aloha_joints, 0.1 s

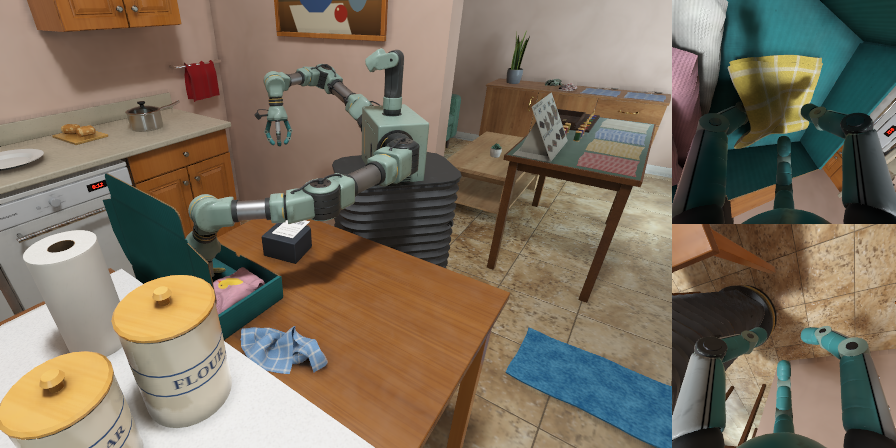R joints 134 60 -123 109 -92 99 -78, 428 -310 183, 0 18 -98, 0 -98 -18, 45, tips 0 -31 147, 26 16 147, -26 15 147. L joints 88 45 -89 48 -95 83 -20, 678 391 53, 31 -33 -89, 95 12 29, 45, tips 0 30 147, 27 -16 147, -26 -15 147. Torso joints 254. Base. Camera 407 1347 710, -11 -86 -50, -99 14 -1
[1.541, 0.781, -1.549, 0.830, -1.661, 1.444, -0.356, 0.32, 0.000, 0.030, 0.147, 0.027, -0.016, 0.147, -0.026, -0.015, 0.147, 2.332, 1.046, -2.142, 1.900, -1.602, 1.729, -1.361, 0.32, 0.000, -0.031, 0.147, 0.026, 0.016, 0.147, -0.026, 0.015, 0.147, 0.254, 0.000, 0.000, 0.000]

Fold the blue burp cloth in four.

[1.571, 0.820, -1.557, 0.875, -1.669, 1.473, -0.352, 0.32, 0.000, 0.031, 0.147, 0.027, -0.016, 0.147, -0.026, -0.015, 0.147, 2.332, 1.046, -2.142, 1.901, -1.602, 1.729, -1.361, 0.32, 0.000, -0.031, 0.147, 0.027, 0.015, 0.147, -0.026, 0.015, 0.147, 0.254, 0.000, 0.000, 0.000]
